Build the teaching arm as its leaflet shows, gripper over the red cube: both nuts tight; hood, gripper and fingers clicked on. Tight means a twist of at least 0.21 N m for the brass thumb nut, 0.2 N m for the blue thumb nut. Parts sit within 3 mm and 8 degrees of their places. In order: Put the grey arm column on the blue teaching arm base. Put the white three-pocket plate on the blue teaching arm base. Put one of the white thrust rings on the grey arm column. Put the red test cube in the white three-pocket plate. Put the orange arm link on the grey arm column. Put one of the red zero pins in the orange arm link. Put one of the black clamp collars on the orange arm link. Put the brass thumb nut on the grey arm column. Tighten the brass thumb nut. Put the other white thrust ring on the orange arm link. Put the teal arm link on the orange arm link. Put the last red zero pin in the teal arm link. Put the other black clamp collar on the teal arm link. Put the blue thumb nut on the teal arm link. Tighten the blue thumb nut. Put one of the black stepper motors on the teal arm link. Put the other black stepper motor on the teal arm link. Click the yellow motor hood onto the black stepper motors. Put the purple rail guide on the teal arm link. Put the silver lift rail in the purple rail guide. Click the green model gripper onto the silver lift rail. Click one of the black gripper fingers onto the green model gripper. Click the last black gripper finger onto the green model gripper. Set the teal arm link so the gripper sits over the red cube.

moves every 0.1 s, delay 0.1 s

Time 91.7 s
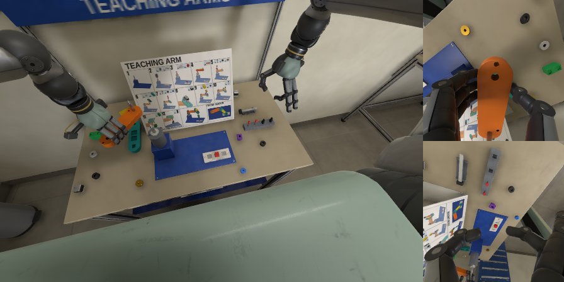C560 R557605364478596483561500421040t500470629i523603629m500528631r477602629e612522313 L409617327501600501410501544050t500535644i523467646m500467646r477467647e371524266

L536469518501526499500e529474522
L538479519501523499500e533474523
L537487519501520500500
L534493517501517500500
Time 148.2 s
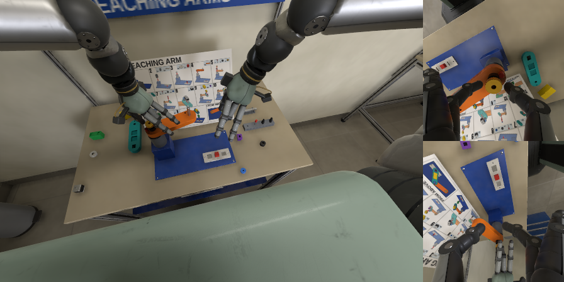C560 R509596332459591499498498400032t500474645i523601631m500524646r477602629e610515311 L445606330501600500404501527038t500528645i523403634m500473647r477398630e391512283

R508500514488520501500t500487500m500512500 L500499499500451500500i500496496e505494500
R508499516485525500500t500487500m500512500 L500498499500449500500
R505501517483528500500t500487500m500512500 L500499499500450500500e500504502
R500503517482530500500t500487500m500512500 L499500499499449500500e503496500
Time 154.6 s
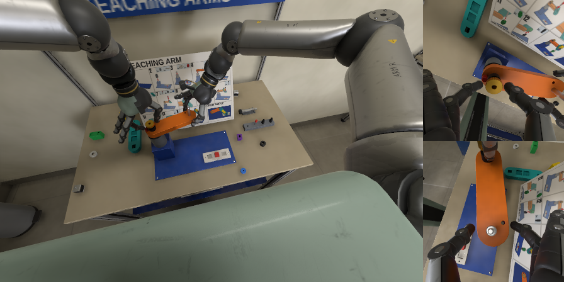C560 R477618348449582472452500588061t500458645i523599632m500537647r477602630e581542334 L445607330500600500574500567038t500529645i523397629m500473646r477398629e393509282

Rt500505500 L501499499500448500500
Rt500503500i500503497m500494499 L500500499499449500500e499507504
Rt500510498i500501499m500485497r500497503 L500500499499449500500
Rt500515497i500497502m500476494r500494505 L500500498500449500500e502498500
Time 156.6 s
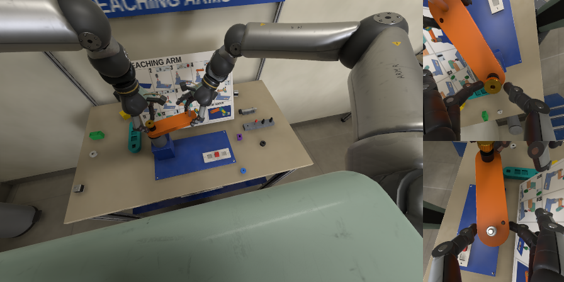C560 R477619347448582475456499590051t500465645i523580645m500533646r477583643e583542334 L445607330500600500493500400034t500526645i523397629m500475646r477398629e391514284

Ri500499500 Lt500499500m500501500
Rr500499500 Lt500494498i500501501m500509497r500502502
L500500499500512500500t500488496i500504504m500518494r500506505e503496500
L500500499500533500500t500484494i500508506m500524490
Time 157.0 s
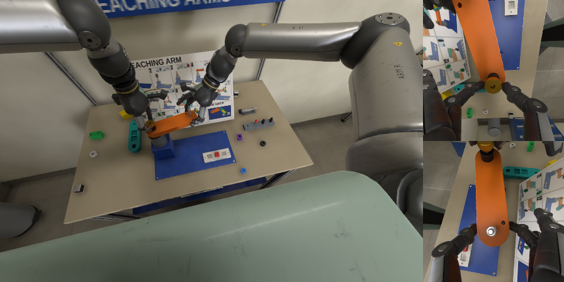C560 R478619346448582476457499590051t500465645i523578645m500533646r477579644e584543333 L445607330500600500510500401029t500523645i523397629m500477646r477398629e391515284

L500499499500547500500i500508506r500506505
L500499499500550500500i500506505m500523491r500506505e504492499
L501499499501552500500i500507504r500507505
L501499499501552500500i500507504r500507505
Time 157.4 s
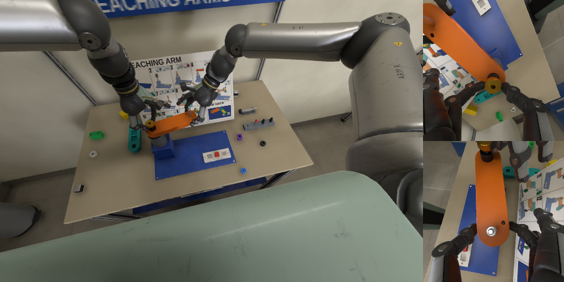C560 R478619346448582476457499590051t500465645i523578645m500533646r477578645e584542333 L445607330500600500451500413025t500522644i523405636m500479646r477404635e392512283

L500499499500551500500i500507504r500506504e505492499
L500499499500551500500i500507504r500506504
L501499498500551501500i500507504
L500499498501551500500i500507504e507491499
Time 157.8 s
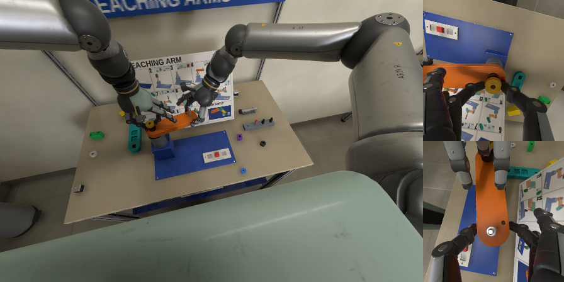C560 R478619346448582476457499590051t500465645i523578645m500533646r477578645e584543333 L445607330500600500404500473025t500522644i523414641m500479646r477412640e393508282

L500499498500551500500i500506503
L500499498500551500500
L500499498500552500500
L500499498501552500500e508490498
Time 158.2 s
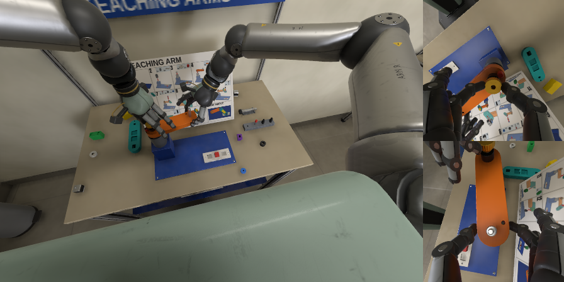C560 R478619346448582476457499590051t500465645i523578645m500533646r477578645e584543333 L445607330500600499412500548025t500522644i523421645m500479646r477415642e396505281

L500499498501551500500
L500499498501551501500e502500501
L499499498500551501500
L499499498500551500500
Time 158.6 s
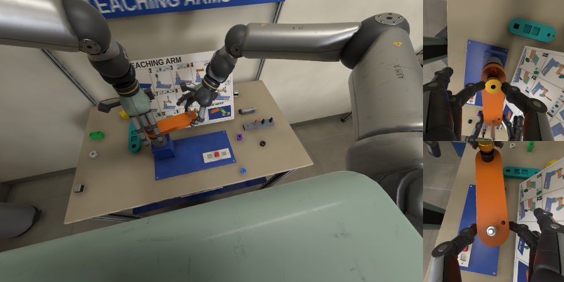C560 R478619346448582476457499590051t500465645i523578645m500533646r477578645e584543333 L445607330500600500472500596025t500522644i523422645m500479646r477415642e397502280

L500499498500552500500e499502502
L499499498501551500500
L499499499501551500500e500501501
L499499499500551500500e500503502
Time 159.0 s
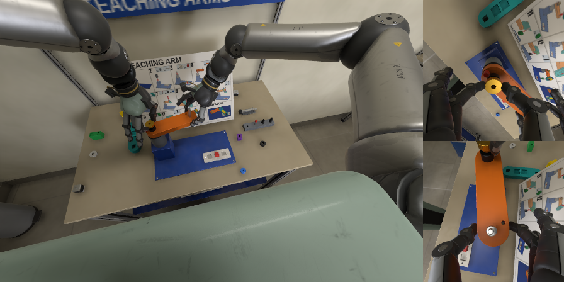C560 R478619346448582476457499590051t500465645i523578645m500533646r477578645e584543333 L445607330500600500548500587025t500522644i523422645m500479646r477415642e398502280

L499499499500551500500
L499499499501551500500e502500501
L500499499501551500500e500503502
L500499499501551500500
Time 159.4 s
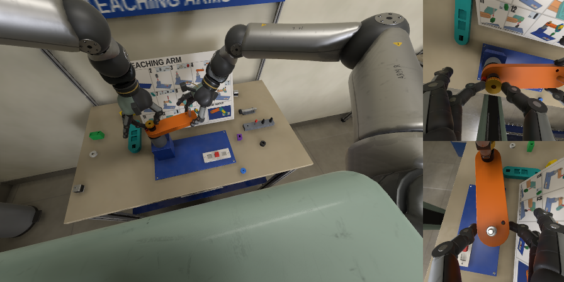C560 R478619346448582476457499590051t500465645i523578645m500533646r477578645e584543333 L445607330500600500596500528025t500522644i523422645m500479646r477415642e398502280

L500499499501551500500e500502502
L500499499501552500500
L500499499500551500500t500492498m500512497
L500499499500551501500t500501500m500501500
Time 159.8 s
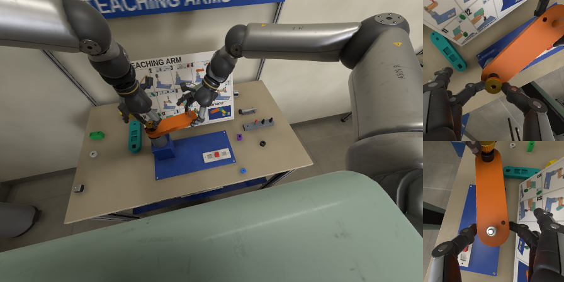C560 R478619346448582476457499590051t500465645i523578645m500533646r477578645e584543333 L445607330500600500588500452025t500522644i523422645m500479646r477415642e398502280

L500499499500540500500m500499500
L500499499500519500500
Lt500501500
Lm500500499
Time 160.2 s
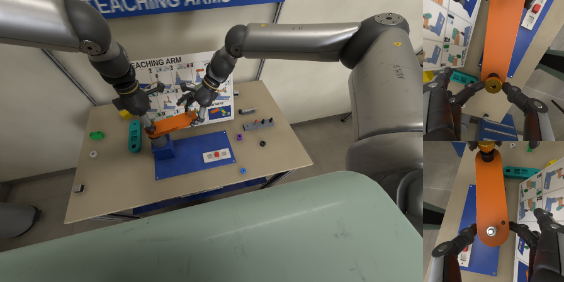C560 R478619346448582476457499590051t500465645i523578645m500533646r477578645e584543333 L445607330500600500550500413029t500524645i523422645m500477646r477415642e400499280

Lt500504500m500497500
Lm500497500
hold
Li500488494r500491494
L501500500i500484491m500499500
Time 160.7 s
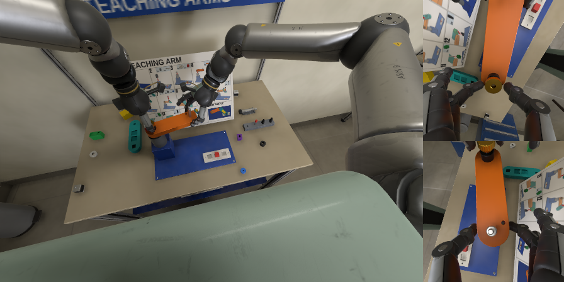C560 R478619346448582476457499590051t500465645i523578645m500533646r477578645e584543333 L445607330500600500550500413036t500528645i523421645m500475646r477415642e400499280

Lt500501500i500481488m500499500r500491494
Lr500492494
L500499499i500491493r500493494
Li500495495
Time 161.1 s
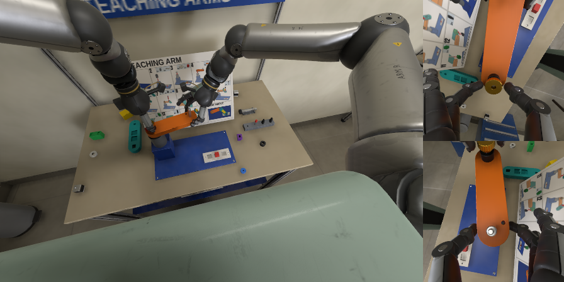C560 R478619346448582476457499590051t500465645i523578645m500533646r477578645e584543333 L445607330500600499550500413037t500529645i523402633m500474646r477404635e400499280

Lr500496497
L501499499500497500500i500498498r500497498
L501499499500479500500i500496496
L500499499500459500500i500496496r500496496
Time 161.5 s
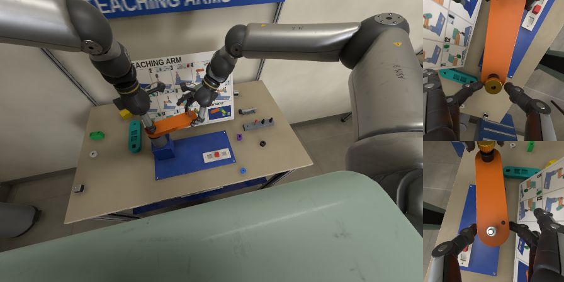C560 R478619346448582476457499590051t500465645i523578645m500533646r477578645e584543333 L445607330500600500555500417038t500529645i523401632m500474646r477402633e400499280

L499499499500450500500i500496496r500496496
L500500499500449500500r500497497
L501500499500449500500i500496496
L501500499500449500500e496509503
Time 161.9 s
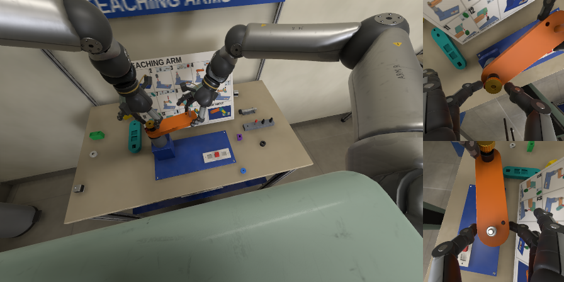C560 R478619346448582476457499590051t500465645i523578645m500533646r477578645e584543333 L445607330500600500597500476038t500529645i523401632m500474646r477398629e397504281

L500499500500449500500
L500499499500449500500
L500500499500449500500
L500500499500449500500e497508504
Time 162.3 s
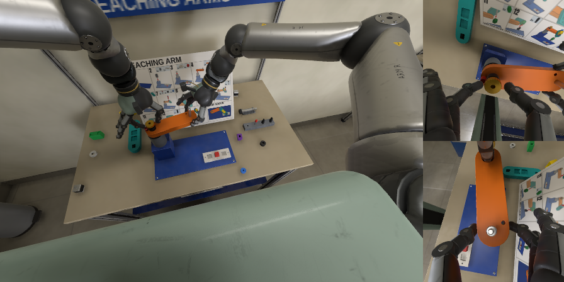C560 R478618346448582476457499590051t500465645i523578645m500533646r477578645e584542333 L445607330500600500586500552038t500529645i523401632m500474646r477398629e394507282

L500499500500449500500i500496496
L500499499500449500500
L500500498499449500500e498508503
L501500499500449499500
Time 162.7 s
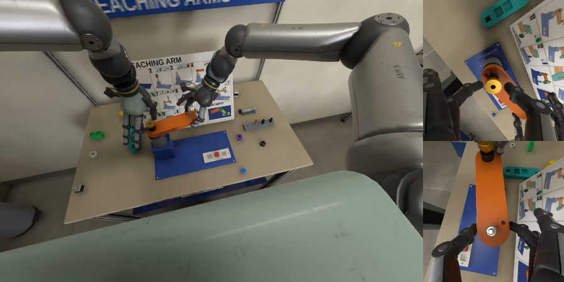C560 R478619346448582476457499590051t500465645i523578645m500533646r477578645e584543333 L445607330500600500524500597038t500529645i523401633m500474646r477398629e392512283

L501500499500449500500i500496496e502499501
L500499499500449500500e505495501
L500498499500449500500
L500500499499450500500e501502502
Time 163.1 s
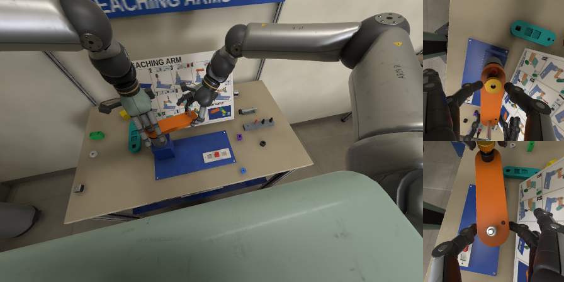C560 R478619346448582476457499590051t500465645i523578645m500533646r477578645e584543333 L445607330500600500449500586038t500529645i523402633m500474646r477398629e392512283

L500500499499449500500i500496496e503497501
L500499500500448500500
L500499499500449500500e498506502
L500500499500449500500e502498500
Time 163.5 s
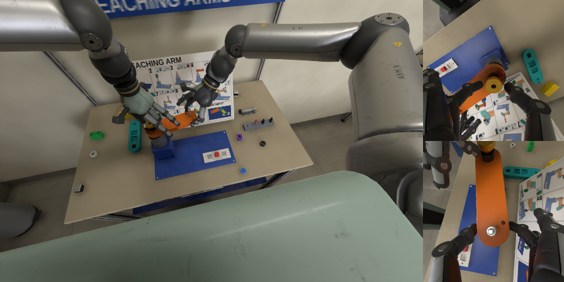C560 R478619346448582476457499590051t500465645i523578645m500533646r477578645e584543333 L445607330500600500403500525038t500529645i523402633m500474646r477398629e392512284

L501499499500449500500i500496496e502497500
L501499499500449500500
L500500499500449500500e500501501
L500500499500449499500e503495499
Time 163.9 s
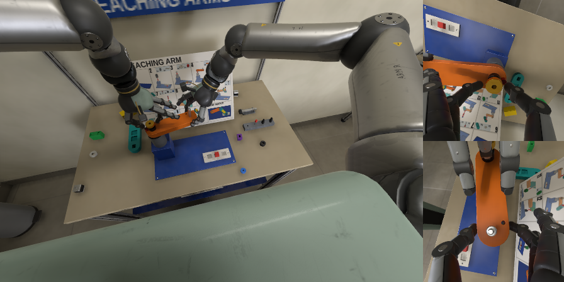C560 R478619346448582476457499590051t500465645i523578645m500533646r477578645e584543333 L445607330500600500414500449038t500529645i523402633m500474646r477398629e392513284

L500499499500449500500i500494494
L500499498499449500500t500499500i500495496m500501500
L500500499500449500500t500495500m500504500e497508503
L500500500500453500500
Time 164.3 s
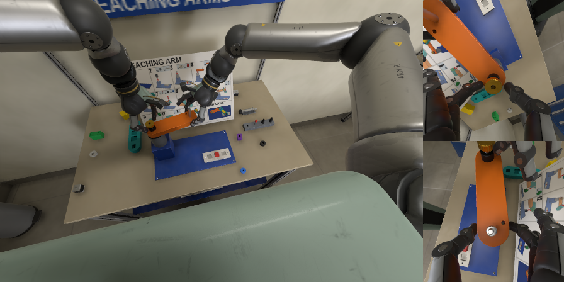C560 R478619346448582476457499590051t500465645i523578645m500533646r477578645e584543333 L445607330500600499475499403037t500529645i523400631m500474646r477398629e392513284

L500499499500471500500m500504500
L501499499500490500500t500495500m500504500
Lt500499500m500501500
L500500499500504500500t500493498i500502502m500510497r500503503
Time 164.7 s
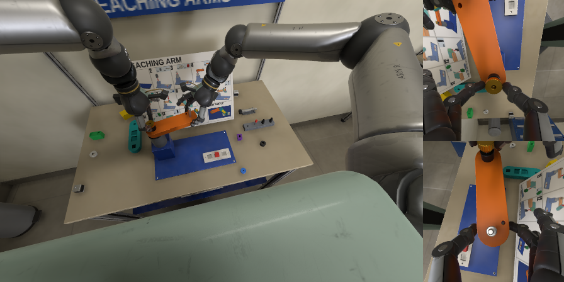C560 R478619346448582476457499590051t500465645i523578645m500533646r477578645e584543333 L445607330500600500510500401029t500524645i523397629m500478646r477398629e391515284

L500500499500522500500t500488495i500505504m500518493r500506505
L500499499500541500500t500485494i500507506m500522491r500506505e503493499
L501499499501549500500i500506505r500506505
L501499499501551500500t500485495i500506505m500522492r500506505e504492498
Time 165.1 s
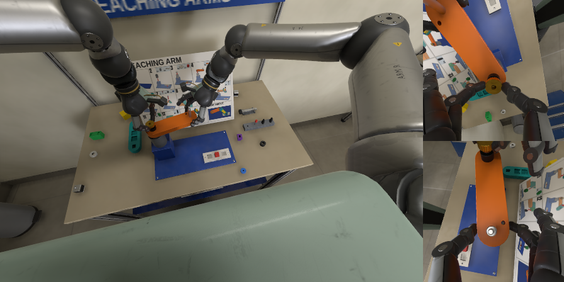C560 R478619346448582475457500590051t500465645i523578645m500533646r477578645e584543333 L445607330500600500469499405026t500523644i523402634m500480645r477403634e392514284

L500499499500552500500i500506505r500507505
L500499500500551500500i500506504r500507505e506492499
L501499500500551500500r500506504
L500499499500552500500i500504502r500506504
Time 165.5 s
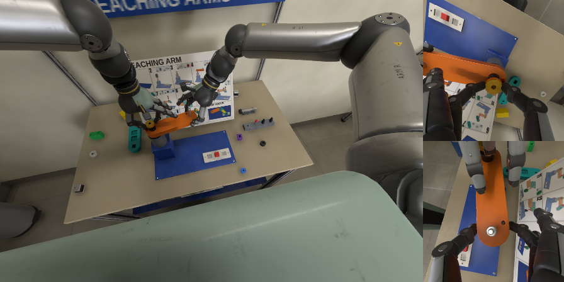C560 R478618346448582476457499590051t500465645i523578645m500533646r477578645e584542333 L445607330500600500411500455025t500523644i523410639m500480646r477410639e393510283

L500499499500551500500i500505503e506491499
L500499500501551500500i500506503
L501499499501552500500i500506503m500522491r500501500
L501499499501552500500e507491499
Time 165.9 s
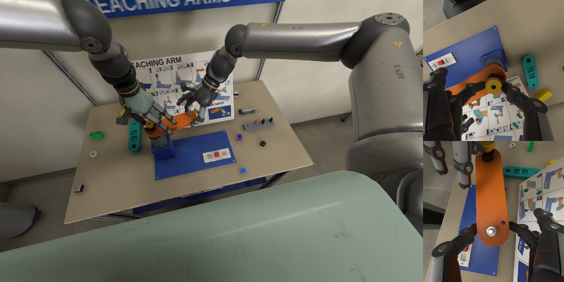C560 R478619346448582476457499590051t500465645i523578645m500533646r477578645e584543333 L445607330500600500405500530025t500523644i523415642m500480646r477415642e395506282

L500499500500552500500i500505502
L500499500500551500500r500503501
L501499500501551500500i500504502r500504502
L501499499501551500500e503499501
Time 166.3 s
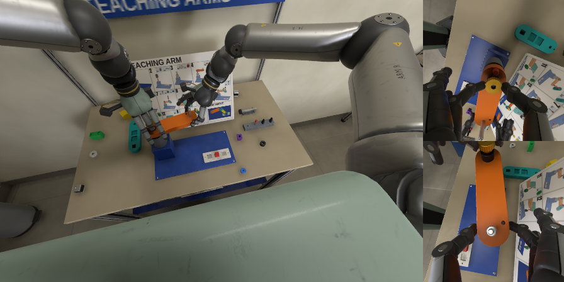C560 R478619346448582476457499590051t500465645i523578645m500533646r477578645e584543333 L445608330500600499454501589025t500522644i523421644m500479646r477417643e397503281

L501499499501551500500r500504502
L501499500501551500500e501502502
L501499500501552501500e500503503
L501499500501552500500
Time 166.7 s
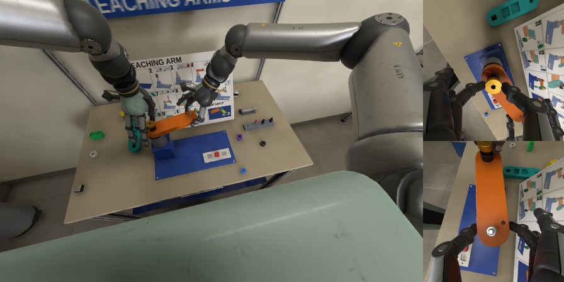C560 R478619346448582476457499590051t500465645i523578645m500533646r477578645e584543333 L445608330500600500530500595025t500522644i523422645m500479646r477421645e398502281

L501499499500551500500e502500501
L501499499500551500500e501502502
L501499500501551500500
L501499499501551500500e499502501
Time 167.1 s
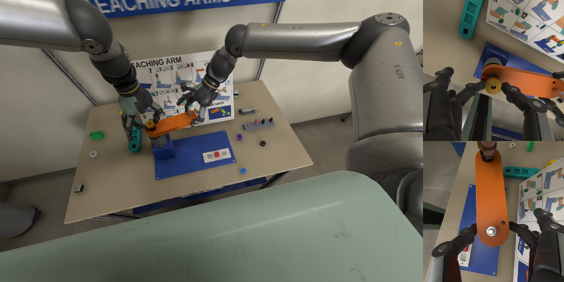C560 R478619346448582475457500590051t500465645i523578645m500533646r477578645e584543333 L445608330500600499588500547025t500522644i523422645m500479646r477421645e398502281

L501499499501552500500
L501499500500552500500
L501499499500551500500e500502502
L501499499501551500500t500489497m500518494r500501500
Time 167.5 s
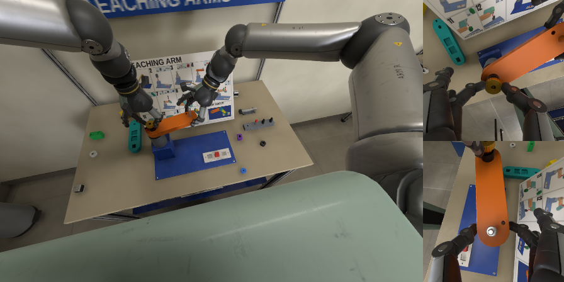C560 R478619346448582476457500590051t500465645i523578645m500533646r477578645e584543333 L445607330500600500596500471025t500522644i523422645m500479646r477421645e399501281

L500499499500551500500t500496499m500506498
L500499499500548500500t500501500m500499500r500499500
L501500499500529500500r500499500
L500499499500511500500t500501500
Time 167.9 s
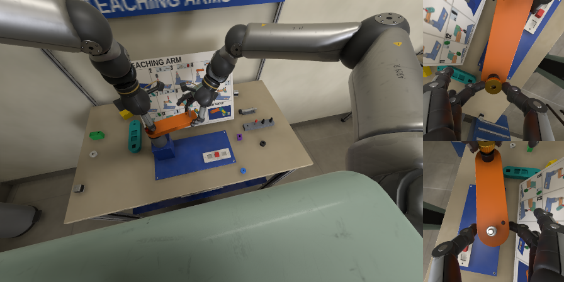C560 R478619346448582476457499590051t500465645i523578645m500533646r477578645e584543333 L445607330500600500553500415028t500524645i523422645m500478646r477421645e399500280

Lm500500499
Lt500503500m500498500
L500500499t500504500m500497500
Lt500504499
Li500491495r500491495
